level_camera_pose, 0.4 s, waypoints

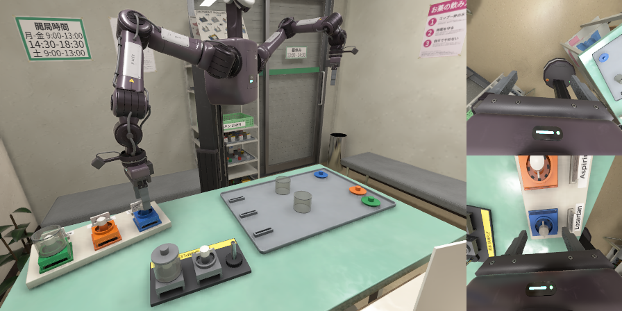R -291 348 588, 0 100 0, -60 0 80, 72. L 522 76 1239, 0 100 0, -38 0 -93, 110. Base. Camera 452, -2 35 94, 100 5 0
R427587397500600500440500580072 L630519560500600500462500407110 B500500500

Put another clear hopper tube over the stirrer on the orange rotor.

R440580402500600500440500580072
